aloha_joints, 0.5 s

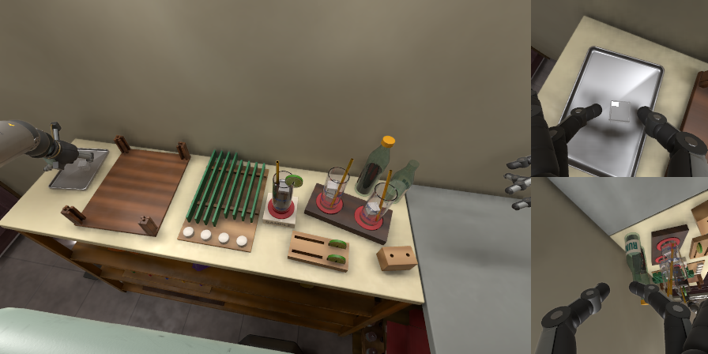R joints 106 66 -129 56 -45 58 -52, 602 -535 242, 35 60 -72, -87 50 -1, 23, tips 0 -21 145, 23 102 129, 0 20 147, -23 101 130. L joints 75 54 -128 33 -20 19 -154, 628 742 51, 45 23 -86, 32 -94 -8, 43, tips 0 31 145, 23 -99 132, 0 -29 146, -23 -98 133. Torso joints 863. Base. Head 8 52. Camera 129 11 723, 61 9 -79, 14 -99 0
[1.313, 0.942, -2.232, 0.574, -0.344, 0.328, -2.686, 0.34, 0.000, 0.031, 0.145, 0.023, -0.099, 0.132, 0.000, -0.029, 0.146, -0.023, -0.098, 0.133, 1.849, 1.160, -2.255, 0.971, -0.788, 1.019, -0.903, 0.18, 0.000, -0.021, 0.145, 0.023, 0.102, 0.129, 0.000, 0.020, 0.147, -0.023, 0.101, 0.130, 0.863, 0.000, 0.000, 0.000, 0.140, 0.908]

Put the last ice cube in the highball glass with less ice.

[1.226, 0.882, -2.216, 0.467, -0.312, 0.358, -2.637, 0.34, 0.000, 0.031, 0.145, 0.023, -0.103, 0.129, 0.000, -0.029, 0.146, -0.023, -0.103, 0.129, 1.852, 1.162, -2.256, 0.973, -0.789, 1.018, -0.904, 0.19, 0.000, -0.022, 0.145, 0.023, 0.102, 0.129, 0.000, 0.021, 0.147, -0.023, 0.103, 0.129, 0.863, 0.000, 0.000, 0.000, 0.143, 0.907]
